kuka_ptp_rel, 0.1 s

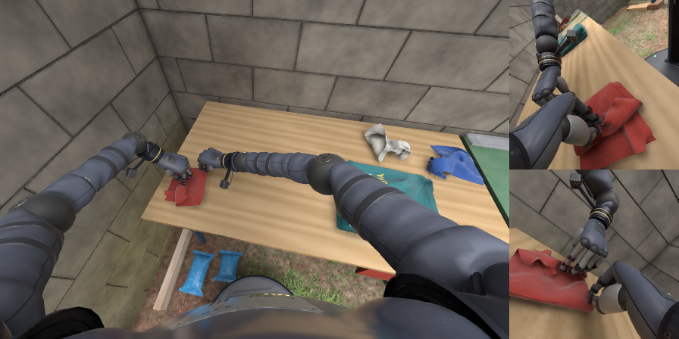R joints 60 -2 -108 41 27 15 47, 604 166 838, 22 44 -87, 39 77 49, 0, tips 15 40 124, 17 51 126, 7 44 68, -10 41 61, -21 40 55. L joints 52 34 -65 51 103 -74 -97, 558 243 832, 0 0 -100, 16 99 0, 0, tips 15 -38 124, 22 -52 126, 3 -52 126, -13 -47 122, -28 -49 109. Torso joints 795. Base. Head -5 55. Camera 122 -6 1496, 57 -5 -82, -9 -100 0

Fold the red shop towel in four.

R: PTP_REL {A1 -1.35, A2 -0.84, A3 2.11, A4 -2.38, A5 -5.24, A6 0.97, A7 2.96}
R: SET_thumb({thumb_x 0.1, thumb_y 2.3, thumb_z -1.6})
R: SET_index({index_x 0.6, index_y -1.8, index_z -1.3})
